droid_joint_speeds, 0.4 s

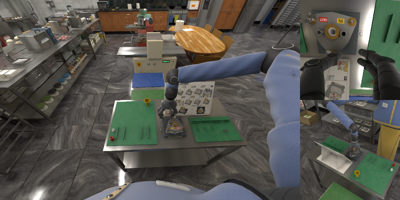R joints 92 37 -111 118 -72 -8 79, 621 -155 104, -1 0 -100, 0 100 0, 46, tips 0 -35 176, 15 34 178, -15 33 178. Torso joints 876. Base. Camera 136 -8 812, 68 -2 -73, -3 -100 0

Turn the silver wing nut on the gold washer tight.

[0.01, 0.09, 0.00, -0.07, 0.00, 0.03, -0.15, 0.71, 0.000, 0.000, 0.000, 0.000, 0.000, 0.000, 0.000, 0.000, 0.000, 0.000, 0.000, 0.000, 0.000]
